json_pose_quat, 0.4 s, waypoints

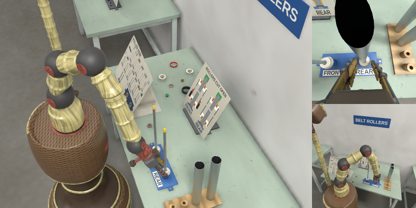R 524 -133 81, 36 19 -91, 48 -88 0, 48. Base. Camera 691 -1049 1539, -13 67 -73, 99 16 -3
{"arm": {"position": [0.524, -0.133, 0.081], "rotation": [0.050, -0.947, -0.243, -0.202], "gripper": 0.048}, "base": [0.000, 0.000, 0.000]}

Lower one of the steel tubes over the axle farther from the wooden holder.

{"arm": {"position": [0.487, -0.165, 0.145], "rotation": [0.051, -0.948, -0.243, -0.202], "gripper": 0.064}}
